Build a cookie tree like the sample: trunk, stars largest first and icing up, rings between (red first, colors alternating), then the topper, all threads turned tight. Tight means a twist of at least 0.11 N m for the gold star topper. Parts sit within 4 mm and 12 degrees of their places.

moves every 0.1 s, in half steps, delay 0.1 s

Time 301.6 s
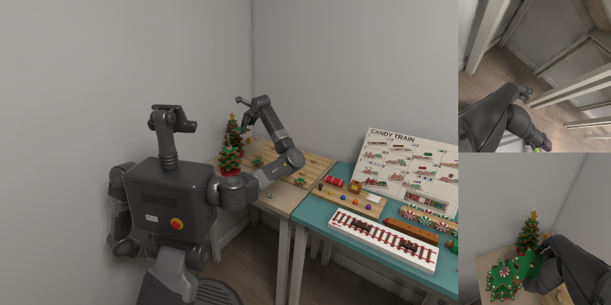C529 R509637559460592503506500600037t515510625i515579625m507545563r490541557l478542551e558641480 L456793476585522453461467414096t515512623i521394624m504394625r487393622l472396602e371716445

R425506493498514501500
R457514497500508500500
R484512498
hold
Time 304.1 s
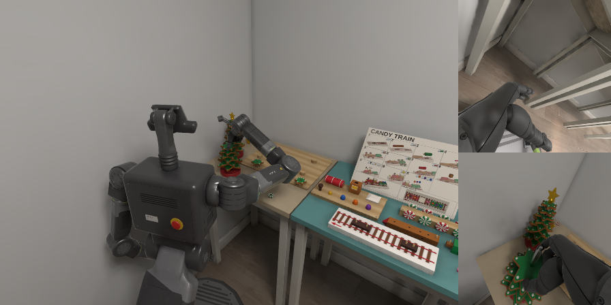C529 R493661558463593506519501598037t515510625i515579625m507545563r490542556l478542551e555652481 L456793476585522453461467414096t515512623i521394624m504394625r487393622l472396602e370716445

Rt501512499i501489499
R498500501t500499500i500499500
Ri500501500
R500496500t500499500i500501500
R500484500t500499500i500502500
R502470499t500498500i500502500
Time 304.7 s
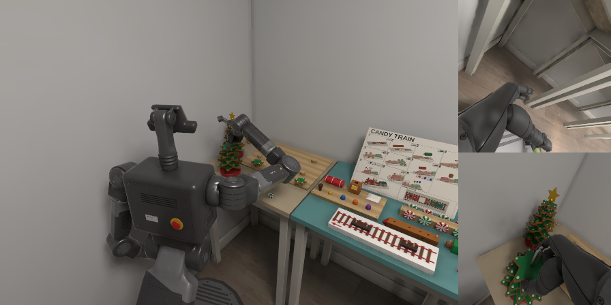C529 R493661558463593506519502598040t515508625i515582625m507545563r490542556l478542551e555653481 L456793476585522453461467414096t515512623i521394624m504394625r487393622l472396602e370716445

R503460497t500492500i500510500m500499504r500500503l501498502
R510456489t500494500i500508500m500499506r500499504l500499503
R531468471t500498500m500500506r500497505l501498505
R555480452500498500500m500500506r500499506l500499503
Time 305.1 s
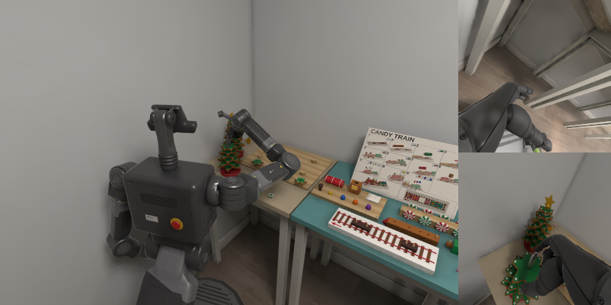C529 R494654557463593506519501598050t515502625i515590625m507544567r490541559l478541553e555649482 L456793476586522453461467414096t515512623i521394624m504394625r487393622l472396602e370716445

R572500436499494503500m500500505
R579512426499488503500m500499504r500501503l500500502
R578530425501478502500r500500502
R572540425501470502500
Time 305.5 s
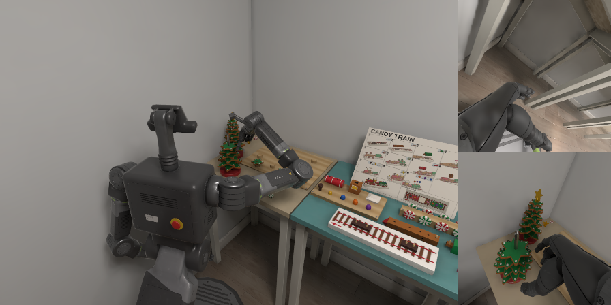C529 R510655542461592504512501599049t515503625i515590625m507543574r490540565l478540557e568652464 L456793476585522453461467414096t515512623i521394624m504394625r487393622l472396602e370716445

R568552425500466500500l500500502
R562556427498464501500
R560558426500464500500e529508391
R558560427501466502500l501499501e524500394
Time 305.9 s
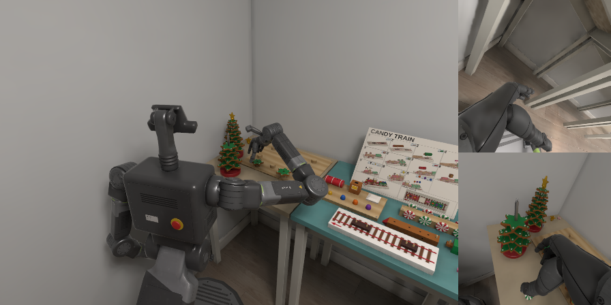C529 R521664529461592496491501600049t515503625i515590625m507543574r490540566l478540559e574656448 L456793476585522453461467414096t515512623i521394624m504394625r487393622l472396602e370716445

R555560426500470500500e518492396
R553564427498474501500
R553562427500480500500
R553564427499486503500
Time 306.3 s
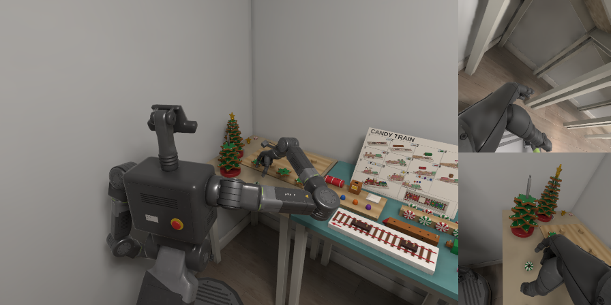C529 R532676514462592489472500596049t515503625i515590625m507543574r490540566l479539560e578655427 L456793476585522453461467414096t515512623i521394624m504394625r487393622l472396602e370716445

R550562430499490503500
R544558440
R530550459
R516536478
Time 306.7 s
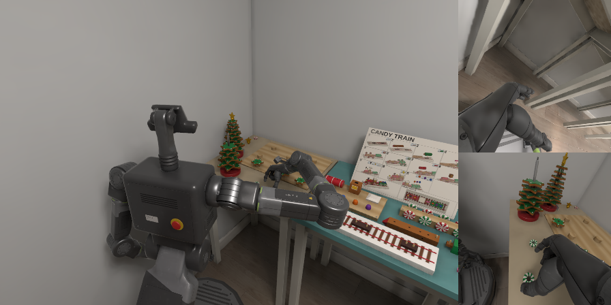C529 R542690499462591486467500594049t515503625i515590625m507543574r490540566l479539560e578644408 L456793476585522453461467414096t515512623i521394624m504394625r487393622l472396602e371716445

R506520493
hold
hold
hold
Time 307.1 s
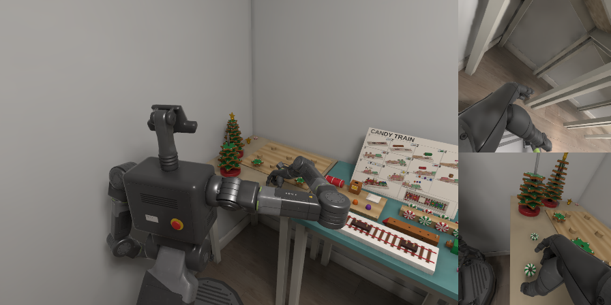C529 R543692498462591486467500594049t515503625i515590625m507543574r490540566l479539560e578643406 L456793476585522453461467414096t515512623i521394624m504394625r487393622l472396602e370716445

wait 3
R498500505
hold
hold
R499498503
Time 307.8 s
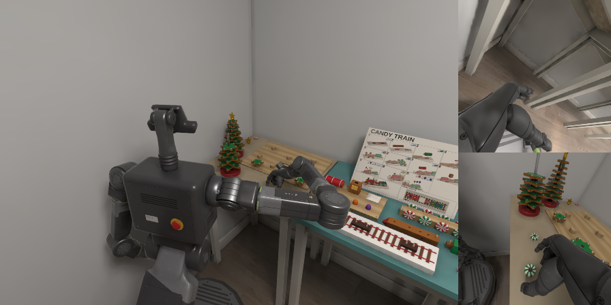C529 R543692499462591486467500594049t515503625i515590625m507543574r490540566l479539560e578644407 L456793476585522453461467414096t515512623i521394624m504394625r487393622l472396602e371716445

hold
R499500503t500502500i500497500
R502510504t500507500i500492500
R502524504t500511500i500488500
R502534504t500511500i500488500
R501534502t500510500i500488500
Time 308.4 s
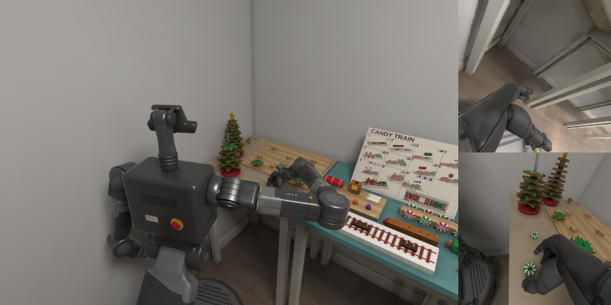C529 R543695499462591486467500594036t515511625i515581625m507543574r490540566l479539560e578644407 L456793476585522453461467414096t515512623i521394624m504394625r487393622l472396602e371716445

R499526503t500509500i500488500
R499516503t500509500i500488500
R499508503t500510500i500494500
R499500503i500497500
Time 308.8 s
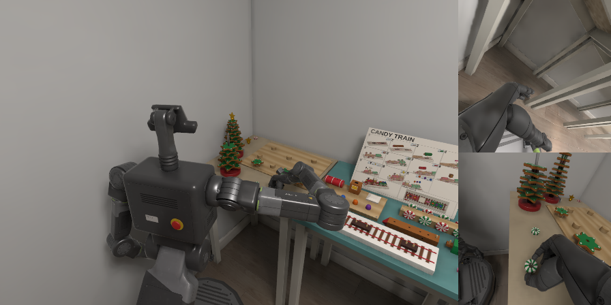C529 R544700499462591486467500594016t515523625i515566626m507543574r490540566l479539560e578646408 L456793476585522453461467414096t515512623i521394624m504394625r487393622l472396602e371716445

R499486503t500504499i501494499l500500499
R497470503t501507498i502487497m500500497r500500497l500500498
R493448509t501509497i502485496l501500497
R484432518t501506498i501492497m500500497r500500497
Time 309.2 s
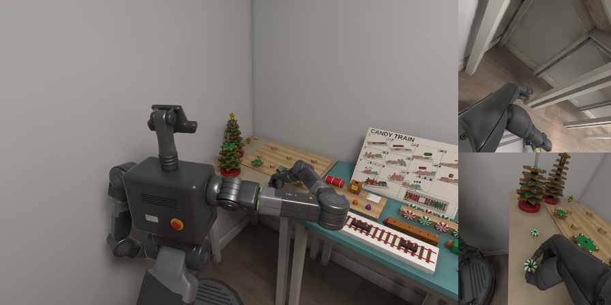C529 R543697499462591486467500594014t515524625i515564626m507543572r490540564l479539558e578645407 L456793476585522453461467414096t515512623i521394624m504394625r487393622l472396602e371716445

R468420538t500505499i500496499m500500497r500500497l501500497
R453416553t500506499m500500497r500500497
R445414565m500500497r500500497l500500498e501550589
R442416568t500508499i501493499m500500497r500501498l500501498e497538604
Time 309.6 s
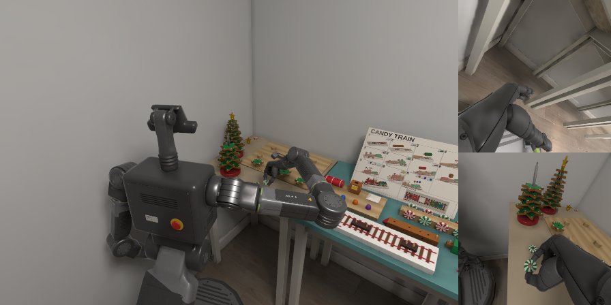C529 R537681506462591486467500594015t515524624i515564626m507543568r490540561l479539555e578650414 L456793476585522453461467414096t515512623i521394624m504394625r487393622l472396602e371716445

R443418570
R441418569
R441418569i501492498m499501499r499501499l500501499
R439418570
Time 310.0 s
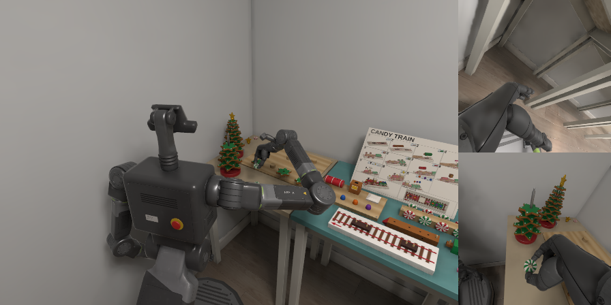C529 R526665520462591486467500594014t515524625i515564626m507543566r491541559l479540553e577656436 L456793476585522453461467414096t515512623i521394624m504394625r487393622l472396602e371716445

R440420572
R438422573
R438424573502500499500
R436426574
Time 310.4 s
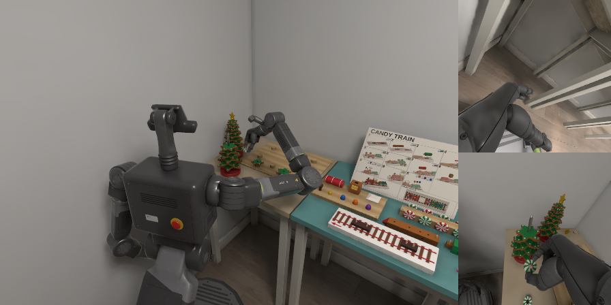C529 R513648536462591486466500594015t515524625i515564626m506544565r490541558l478541553e568650464 L456793476585522453461467414096t515512623i521394624m504394625r487393622l472396602e371716445

R433434577
R429442579t501509498i501491497r500501499
R429454577t501510498i502490497m500500499l500501499
R433468572t501512497i502488496m500500498r500501498
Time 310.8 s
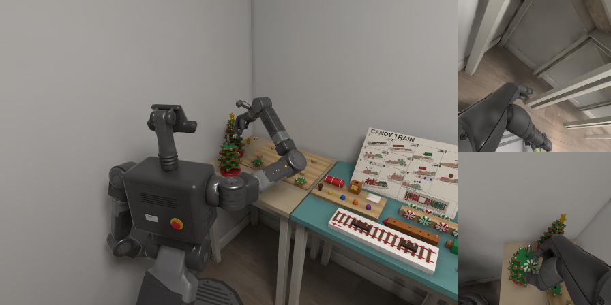C529 R502638549462591486466501594015t515524625i515563626m506544565r490542558l478541553e560644478 L456793476586522453461467414096t515512623i521394624m504394625r487393622l472396602e371716445

R451488554t501513497i502487496r500501498
R470504532t501515497i502486496l500500499e478490520
R488508514t501515496m500501499
Rt501511498i501490497
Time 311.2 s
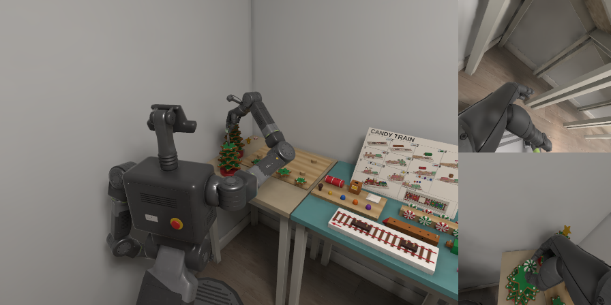C529 R493636559462592486466501594014t515525624i515563626m506545563r490543556l478542551e550638487 L456793476586522453461467414096t515512623i521394624m504394625r487393622l472396602e370716445

Rt501506499i501493498
Rm500499501r500500501l501500501
Rm500499502
hold
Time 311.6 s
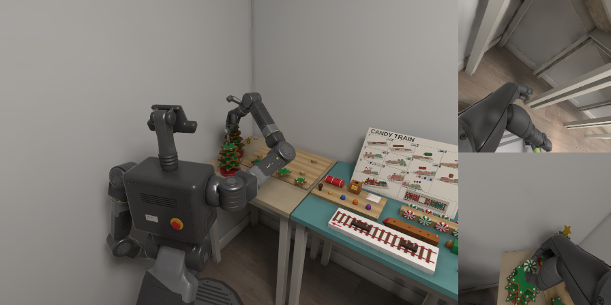C529 R493636559462592487466500594015t515524625i515564626m506544564r490542557l478542552e550638487 L456793476585522453461467414096t515512623i521394624m504394625r487393622l472396602e370716445

hold
R501498497
hold
R501498497
hold
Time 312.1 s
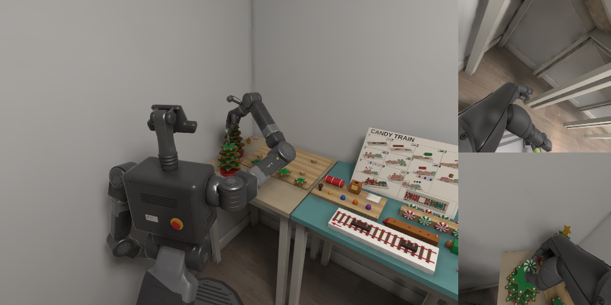C529 R493636558462591487467500594015t515524625i515564626m506544564r490543557l478542552e551638487 L456793476585522453461467414096t515512623i521394624m504394625r487393622l472396602e370716445

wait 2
R499500503495500493500
R498502505491500489500
R496508506493500490500
R497514503
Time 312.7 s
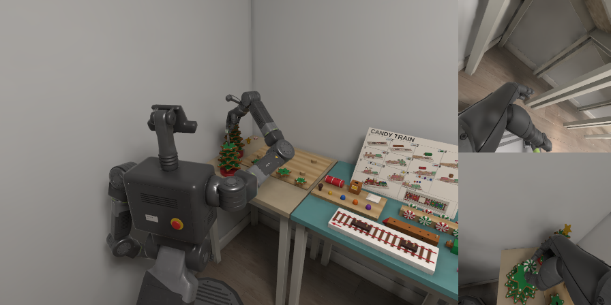C529 R493637559467593483467505594015t515524625i515564626m506544564r490543557l478542552e549636489 L456793476586522453461467414096t515512623i521394624m504394625r487393622l472396602e370716445

R500520500
R502522499
R502524499
R499526498
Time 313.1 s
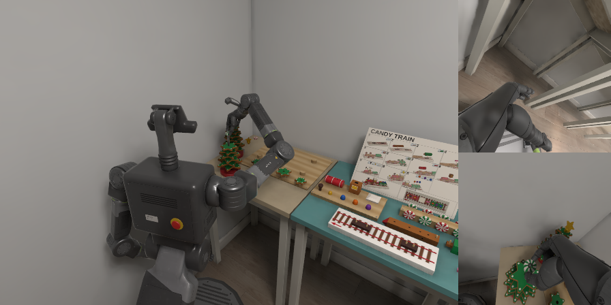C529 R493641559467593483467505594015t515524625i515564626m506544564r490543557l478542552e549639488 L456793476585522453461467414096t515512623i521394624m504394625r487393622l472396602e370716445

R499542498
R500556500
R500562500
R500556500
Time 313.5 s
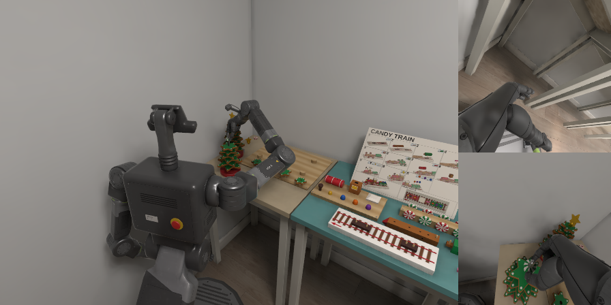C529 R493650559467593483467506594015t516524625i515564626m506544564r490543557l478542552e551643487 L456793476585522453461467414096t515512623i521394624m504394625r487393622l472396602e370716445

R499542498
R499526498
hold
R500502500
